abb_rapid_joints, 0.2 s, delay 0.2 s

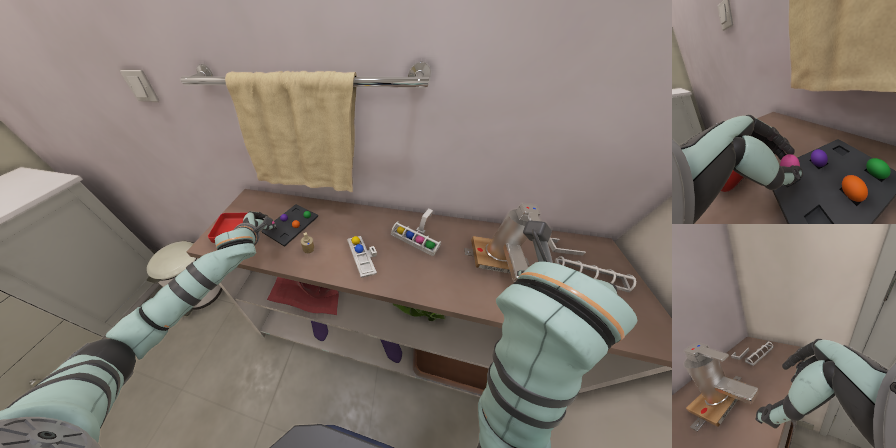R joints 36 -4 -12 139 16 -165 155, 458 -234 187, 70 0 -71, -1 -100 -1, 40, tips 12 3 105, 13 75 105, 5 36 62. L joints 21 48 -11 105 19 -68 128, 603 388 42, 68 -25 -69, -48 -86 -16, 17, tips 13 -23 104, 18 -51 105, 4 -55 106. Torso joints 182. Base. Camera 185 26 521, 67 23 -70, 27 -96 -6
T_ROB_R: MoveAbsJ [35.7,-4.0,-12.0,138.6,16.4,-165.0,155.5], vmax, fine, tool0;
T_ROB_R: g_MoveTo 39.8;
T_ROB_R: Set_thumb [12.2,3.3,104.8];
T_ROB_R: Set_index [12.7,75.0,105.2];
T_ROB_R: Set_middle [5.4,36.5,62.2];
T_ROB_L: MoveAbsJ [21.2,48.3,-11.2,104.9,18.9,-67.7,127.7], vmax, fine, tool0;
T_ROB_L: g_MoveTo 17.4;
T_ROB_L: Set_thumb [13.3,-23.2,104.3];
T_ROB_L: Set_index [18.1,-51.1,104.9];
T_ROB_L: Set_middle [3.6,-55.3,105.6];
Set_torso [181.5];
Set_base [0.0,0.0,0.0];

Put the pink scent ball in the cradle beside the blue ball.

T_ROB_R: MoveAbsJ [36.0,-4.1,-11.8,138.8,16.4,-165.2,155.3], vmax, fine, tool0;
T_ROB_R: g_MoveTo 40.0;
T_ROB_R: Set_thumb [12.2,2.9,104.4];
T_ROB_R: Set_index [12.7,75.1,105.2];
T_ROB_R: Set_middle [5.4,36.5,62.3];
T_ROB_L: MoveAbsJ [26.1,46.0,-10.6,115.2,26.5,-86.2,130.8], vmax, fine, tool0;
T_ROB_L: g_MoveTo 2.3;
T_ROB_L: Set_thumb [13.4,-30.8,102.3];
T_ROB_L: Set_index [17.9,-47.3,103.6];
T_ROB_L: Set_middle [4.0,-51.1,104.3];
Set_torso [180.4];
Set_base [0.0,0.1,0.0];
